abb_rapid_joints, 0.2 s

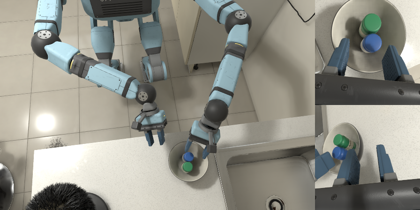R joints 101 2 -101 62 -127 55 -85, 834 72 122, 83 12 -55, -10 -93 -36, 31. L joints 98 26 -96 56 101 -52 3, 883 211 105, 53 -36 -77, -46 -88 9, 57. Torso joints 163. Camera 1045 25 965, -38 8 -92, 14 99 3
T_ROB_R: MoveAbsJ [100.7,1.7,-101.2,61.6,-127.0,54.7,-85.4], vmax, fine, tool0;
T_ROB_R: g_MoveTo 31.0;
T_ROB_L: MoveAbsJ [97.9,26.1,-95.6,55.8,100.7,-52.4,2.5], vmax, fine, tool0;
T_ROB_L: g_MoveTo 56.6;
Set_torso [162.8];

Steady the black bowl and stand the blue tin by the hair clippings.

T_ROB_R: MoveAbsJ [99.1,-2.0,-101.2,54.3,-127.1,51.8,-87.3], vmax, fine, tool0;
T_ROB_L: MoveAbsJ [97.8,25.9,-95.6,55.5,100.6,-52.3,2.5], vmax, fine, tool0;
